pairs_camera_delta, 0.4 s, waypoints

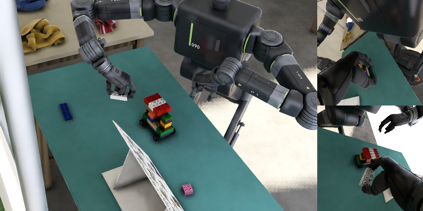R -149 -46 1732, -9 72 69, 99 15 -3, 58, tips 16 9 124, 24 82 125, 7 82 125, -10 41 57, -22 41 52. L 174 -45 1718, -8 72 69, 57 60 -56, 44, tips 15 -17 124, 23 -76 126, 7 -77 125, -10 -40 66, -21 -40 59. Base. Camera 1341, 8 -72 -69

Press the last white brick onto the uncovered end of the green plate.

R: position x=+80 y=+5 z=-30 rotation rx=+1.5 ry=-12.5 rz=-12.0 grip=-15 thumb thumb_x=+2 thumb_y=+26 thumb_z=-4 index index_x=-1 index_y=-12 index_z=-1 middle middle_x=+0 middle_y=-14 middle_z=-3 ring ring_x=-1 ring_y=+1 ring_z=-1 little little_x=+0 little_y=+0 little_z=+0 | L: position x=+0 y=+1 z=+0 rotation rx=+0.1 ry=+0.0 rz=+0.0 thumb thumb_x=+0 thumb_y=+0 thumb_z=+0 middle middle_x=+0 middle_y=+0 middle_z=+0 ring ring_x=+0 ring_y=+0 ring_z=+0 little little_x=+0 little_y=+0 little_z=+0 | base forward=+0 left=+0 turn_left=+0.0
